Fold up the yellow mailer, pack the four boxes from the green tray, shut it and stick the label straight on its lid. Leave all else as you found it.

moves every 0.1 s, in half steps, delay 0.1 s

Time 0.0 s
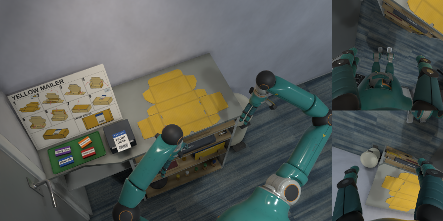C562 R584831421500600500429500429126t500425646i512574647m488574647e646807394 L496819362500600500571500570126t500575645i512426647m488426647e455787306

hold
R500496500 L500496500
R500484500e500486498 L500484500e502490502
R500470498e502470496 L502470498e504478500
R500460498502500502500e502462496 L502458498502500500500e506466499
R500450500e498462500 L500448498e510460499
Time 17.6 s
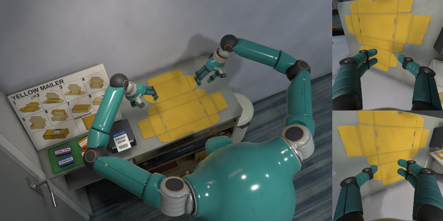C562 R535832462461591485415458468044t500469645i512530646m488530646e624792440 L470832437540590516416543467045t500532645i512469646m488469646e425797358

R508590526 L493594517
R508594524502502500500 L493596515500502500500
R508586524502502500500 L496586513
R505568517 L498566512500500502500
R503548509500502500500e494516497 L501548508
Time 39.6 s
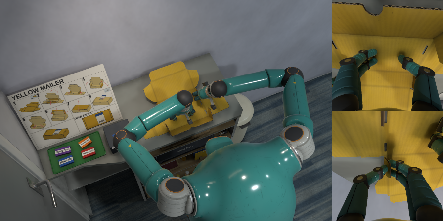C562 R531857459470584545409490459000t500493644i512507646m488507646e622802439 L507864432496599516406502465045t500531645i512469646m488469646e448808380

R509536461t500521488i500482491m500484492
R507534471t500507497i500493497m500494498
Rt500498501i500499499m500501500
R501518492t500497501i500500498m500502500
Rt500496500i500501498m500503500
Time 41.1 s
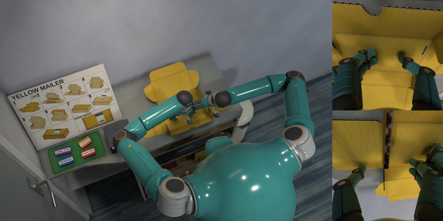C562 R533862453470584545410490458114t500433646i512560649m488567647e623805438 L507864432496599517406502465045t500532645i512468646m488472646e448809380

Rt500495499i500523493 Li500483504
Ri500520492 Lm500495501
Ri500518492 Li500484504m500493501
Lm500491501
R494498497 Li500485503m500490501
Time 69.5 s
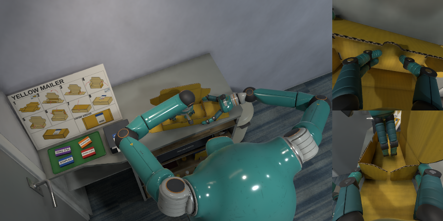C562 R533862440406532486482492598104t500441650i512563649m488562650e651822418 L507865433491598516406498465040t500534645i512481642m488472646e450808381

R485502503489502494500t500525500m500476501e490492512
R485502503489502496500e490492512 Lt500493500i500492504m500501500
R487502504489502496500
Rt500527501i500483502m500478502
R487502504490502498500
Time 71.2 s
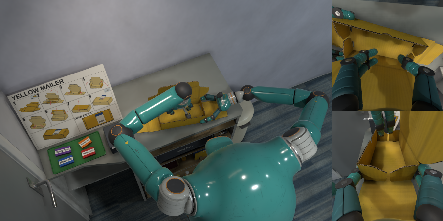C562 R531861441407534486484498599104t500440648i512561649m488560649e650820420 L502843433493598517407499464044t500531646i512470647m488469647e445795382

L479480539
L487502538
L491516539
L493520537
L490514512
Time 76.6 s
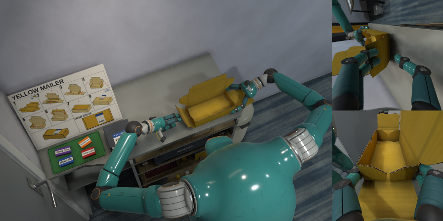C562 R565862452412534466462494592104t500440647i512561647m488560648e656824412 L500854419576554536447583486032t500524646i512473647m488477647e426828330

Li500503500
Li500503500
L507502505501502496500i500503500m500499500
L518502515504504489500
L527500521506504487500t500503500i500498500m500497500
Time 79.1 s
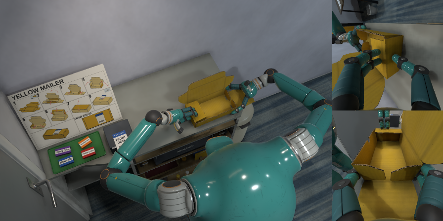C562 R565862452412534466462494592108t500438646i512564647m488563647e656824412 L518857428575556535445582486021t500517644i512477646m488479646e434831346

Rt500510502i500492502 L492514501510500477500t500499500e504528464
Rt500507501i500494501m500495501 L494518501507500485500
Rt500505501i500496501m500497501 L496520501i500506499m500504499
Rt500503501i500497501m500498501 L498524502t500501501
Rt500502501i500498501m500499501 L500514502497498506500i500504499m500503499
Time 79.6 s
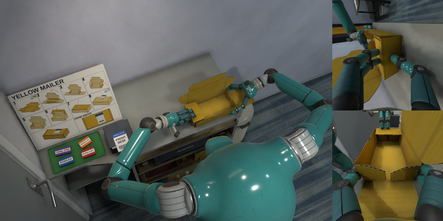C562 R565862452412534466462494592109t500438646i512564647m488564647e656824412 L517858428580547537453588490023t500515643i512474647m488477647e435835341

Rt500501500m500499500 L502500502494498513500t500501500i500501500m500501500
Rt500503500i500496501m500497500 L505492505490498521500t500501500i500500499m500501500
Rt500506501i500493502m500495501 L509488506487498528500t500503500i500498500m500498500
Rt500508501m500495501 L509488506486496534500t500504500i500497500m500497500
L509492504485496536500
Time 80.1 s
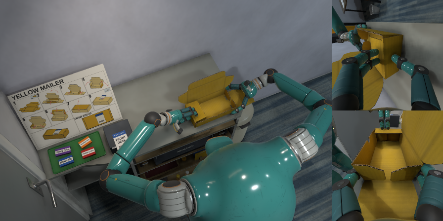C562 R565862452412534466462494592111t500437645i512566647m488563647e656824412 L518857429565568533434573480029t500519644i512471647m488474647e433827350

Ri500493501 L511494504485496536500i500498500m500498500
Rm500495501 L511494504485496536500
L511494504485496536500
L513496504485498536500
Rt500506502i500495502m500496501 L513498504485498536500t500506502i500505500m500502500
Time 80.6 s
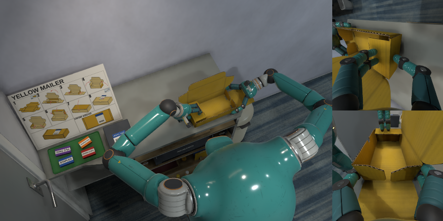C562 R565862452412534466462494592110t500437645i512565646m488563647e656824412 L520856429541588525417547471033t500522644i512470647m488473647e439816368

Rt500505502 L511498504485496536500t500506502i500506500
Rt500505501i500496501m500497501 L510502502483496536500t500500501i500502499m500502499
Rt500506501i500495501m500496501 L508508501483496536500t500494499i500502499m500504499
Rt500508501i500493501m500494501 L508510501485498536500t500493498
Rt500509501 L508510501485498536500t500496499m500501500
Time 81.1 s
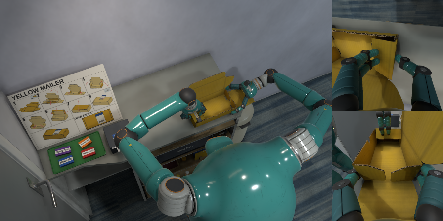C562 R565862452412534466462494592110t500437646i512565647m488563647e656824412 L521856430509599513408513463031t500523645i512474646m488476646e453806384

L508510501485496536500t500496499m500501500
Rt500508501 L508512501485496536500t500495499i500502500m500502500
Rt500506501i500494501m500495501 L508514501485498536500t500494499m500503500e571470537
Ri500495501m500496501 L506514501486498534500i500503500m500504500e571456535
Rt500505501 L504514501486496532500t500492498i500503500e570454529
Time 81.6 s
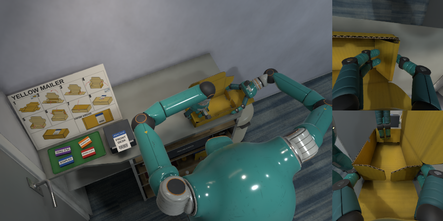C562 R565862452412534466462494592110t500437646i512565646m488563647e656824412 L522859430475597499411477461028t500522645i512476646m488478646e471798394

Rt500504501i500496501m500497501 L502516498487496530500t500491497i500504499m500504499e569462522
L498514498490498523500t500490497i500504499m500504499e554474516
Ri500497501 L496510497494500513500t500490497i500504499m500505499e529484507
L496506497497500506500t500490497e511488504
Rt500505501i500496501 L494506497498500502500t500489497i500504500m500506499e504488503
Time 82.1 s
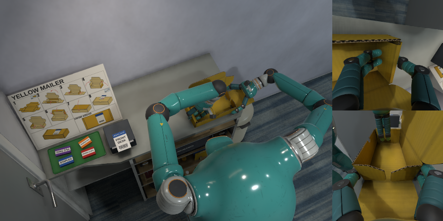C562 R565862452412534466462494592111t500437646i512566646m488564647e656824412 L521860430458590492418458462022t500519645i512479645m488480645e482790398

Rt500506501i500494501m500495500 L494506497t500489496i500505499m500507499e500492500
Rm500495501 Lt500488496i500506499m500508499e500498500
Rt500507501
Rt500506501m500496501 Lt500487495i500507498m500510498
Rt500505501i500495501m500496501
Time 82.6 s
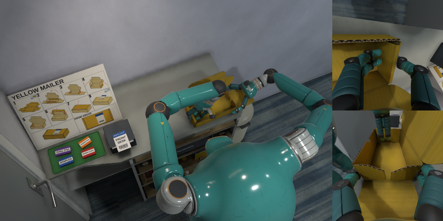C562 R565862452412534466462494592110t500437646i512565646m488564647e656824412 L520860429458590492418458462019t500517644i512480645m488480645e482788398

Lt500485494i500510497m500512497
Rt500504501i500496501m500497501
Lt500485494i500509498m500513496
L502506500498500500500t500484494i500508498m500513496
Rt500505501 Lt500484493i500508498
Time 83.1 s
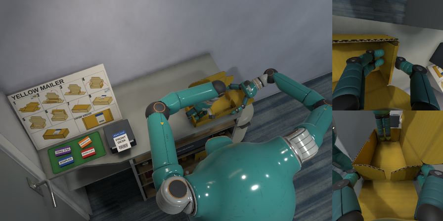C562 R565862452412534466462494592111t500437646i512565646m488564647e656824412 L519860429456590491418456462008t500512643i512487644m488487644e482789398

Rt500506501i500495501m500496500 Lt500484493i500507498m500511496
Rm500495501 Lt500487494i500506498m500509497
L504504501t500496498i500502499m500503499
Rm500496501 Lt500501500i500499500m500499500
Rt500505501 Lt500502500i500497500m500498500
Lt500503500i500496500m500496500
Rm500497501 L502502498t500503500i500495500m500495500
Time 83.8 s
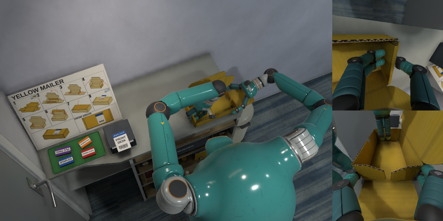C562 R565862452412534466462494592111t500437646i512565646m488564647e656824412 L520861429457590491418457462012t500515644i512486644m488486645e483789398

Ri500496501 Lt500508500i500494501m500494501
Lt500509501i500494502m500494501
Rm500496501 Lt500508501i500495502m500495501
Ri500495502 Lt500503501m500496501
Rt500506501i500494502m500495501 Li500498501
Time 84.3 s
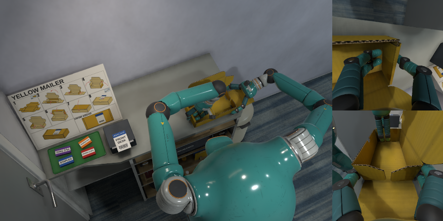C562 R565862452412534466462494592111t500437646i512566646m488564647e656824412 L520861429457590491418457463031t500525645i512477646m488477646e483789398

hold
Rt500508501i500493501m500494501 L502500502
L506500503500500502500
L508500503t500497500i500504500m500503500
L504502501500500500500t500496500i500505500m500504500
L498502498500500498500
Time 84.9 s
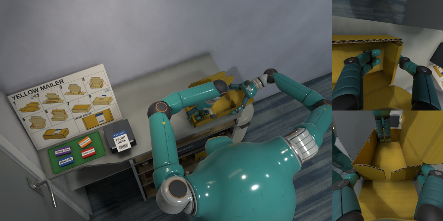C562 R565862452412534466462494592110t500437645i512565646m488563647e656824412 L521861430456590491418456463027t500523645i512479647m488478646e484789399

Rt500506502i500495502m500496501 L496502497t500496500i500505500m500504500
Rt500505502 L496500499500500498500t500496500i500505500m500504500
Rt500505501i500496501m500497501 L496500499t500496500i500505500m500504500
Rt500506501i500494501m500496501 L498500500500500500500t500501500i500505500m500504500
Rt500509501i500492501m500493501 L498502500i500505500m500504500
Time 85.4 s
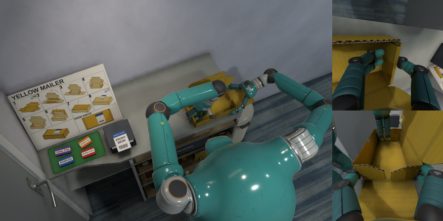C562 R565862452412534466462494592111t500437646i512566646m488564647e656824412 L520861429458590491418457462016t500519645i512486647m488484646e482789398

Lt500503500i500505500m500504500
Li500505500m500504500
Rt500508501i500494502m500495501 Li500501500m500504500
Rt500506501 Li500500499m500504500
Rt500505501i500495501m500496501 Lm500504500
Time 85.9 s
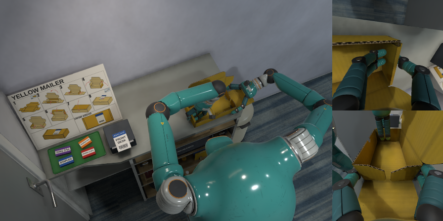C562 R565862452412534466462494592110t500437646i512565646m488563647e656824412 L520861429457590491418457462015t500521645i512489646m488490647e482789398

Ri500495501 Li500501499m500499500
Rm500496501 Lt500492498i500507498m500505498
Rt500505501i500496501 Lt500481493i500515494m500513494
Rm500497501 Lt500472486i500523489m500521489
Rt500504501 Lt500480490i500517492m500516492
Rt500505501m500496501 Lt500494498i500505498m500505498
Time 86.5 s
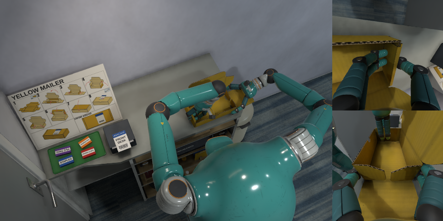C562 R565862452412534466462494592110t500437646i512565646m488564647e656824412 L520861429458590491418458462006t500516644i512493645m488492645e482789398

Rt500506501i500495501 L500500500t500503501i500498501m500498501
Rt500507501i500494501m500495501 Lt500504501i500496501m500496501
Lt500505500i500495500m500495500
Lt500505500i500495500m500495500
Lt500507500i500487500m500488500
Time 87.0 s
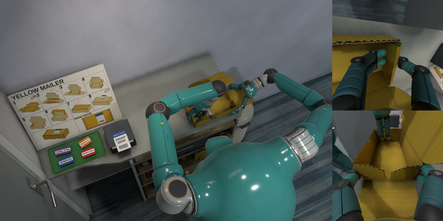C562 R565862452412534466462494592110t500437646i512565646m488564647e656824412 L520861429457590491418457462017t500522645i512488646m488487646e482789398

Lt500504501m500489501
Lt500501501
hold
hold
L500498500
Rt500505501i500495502 L502498500500500502500
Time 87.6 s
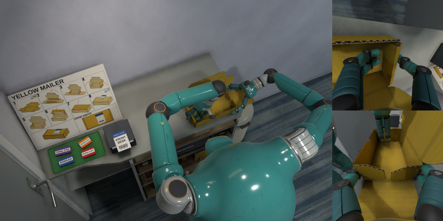C562 R565862452412534466462494592110t500437646i512565646m488564647e656824412 L520861429457590491418457462031t500525646i512476646m488477647e482789398

L506498501496500509500
Rm500496501 L510500502494498513500t500495500i500503500m500504500e546492506
Rt500507501i500494501m500495501 L506500501497500506500i500504500m500505500
Rt500509501i500492501m500493501 L498502502503502492500t500497500m500505500
L494504499506500489500t500501500i500504501m500505500
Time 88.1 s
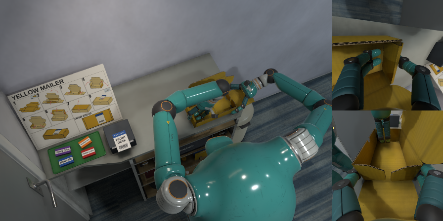C562 R565862452412534466462494592110t500438646i512565647m488563647e656824412 L521861430454588489419454463024t500522646i512479646m488481647e486788399

L494502497503500492500i500504501m500505500
Rt500507501i500494501m500494501 L496500497i500505500m500505500
Rt500506501i500495501m500496501 L498500500i500506500m500505500
Rt500505501i500496501m500497501 Li500506500m500505500
Rt500504501i500497501m500498501 Li500506500m500505500
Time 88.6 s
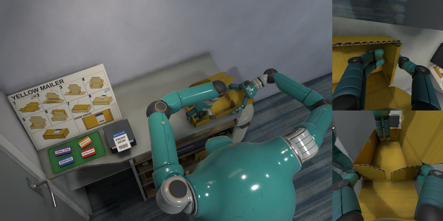C562 R565862452412534466462494592109t500438646i512565646m488563647e656824412 L520861429457590491418457463020t500523646i512485647m488487647e483787398

Rt500503501 Li500506500m500505500
Ri500497501 Li500506500m500501500
Rt500505501i500495501m500495501 Lt500498499i500502499m500502499
Rt500508501i500494501m500494501 Lt500490497i500506497m500507497
Rt500509501i500493501m500493501 Lt500479492i500514493m500515493
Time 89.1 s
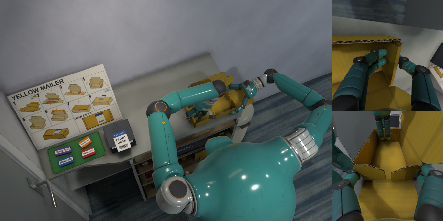C562 R565862452412534466462494592111t500437646i512565646m488564648e656824412 L520861429457590491418457463015t500522645i512490647m488490647e483787398

Ri500493502 Lt500472486i500522488m500522488
Rt500511502i500491502m500491501 Lt500474486i500522488m500522488
Rt500520502i500484503m500484502 Lt500475487i500521489m500522489
Rt500529501i500477503m500478502 Lt500477488i500520490m500520490
Lt500477489i500519491
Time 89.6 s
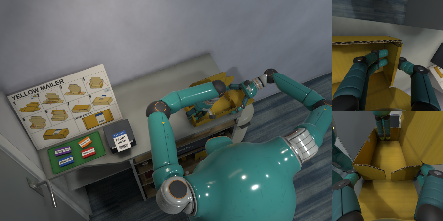C562 R565862452412534466462494592107t500439646i512564647m488563647e656824412 L520861429458590491418458463006t500516644i512493645m488493645e483787398

Rt500528500i500477502m500477502 Lt500483492i500514493m500515493
Rm500477502 Lt500494498i500505498m500505498
L500498500t500501500i500499500m500499500
R500502500500500498500 Lt500502500i500498500m500498500
Lt500503500i500497500m500497500
Lt500504500i500496500m500496500
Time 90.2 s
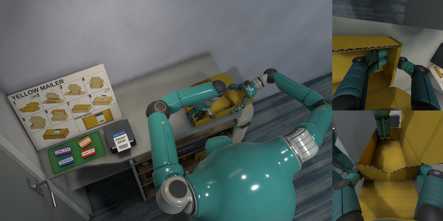C562 R565862452413535466462495592104t500441646i512563647m488562647e656824412 L520861429457590491418457463011t500519644i512491646m488491646e483787398

R500502500500500500500 L500500500t500506500i500489500m500489500
Lt500504501
Lt500501501m500493501
Lt500498501
hold
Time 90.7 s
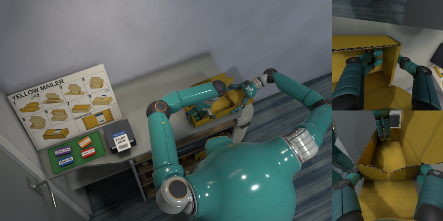C562 R565862452413535466462495592104t500441646i512563647m488562647e656824412 L520861429457590491418457463026t500523645i512479646m488479647e483787398

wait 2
L500498500
L500498500500500498500
L498496500507500485500
L494496499511502473500
L492496499514504468500
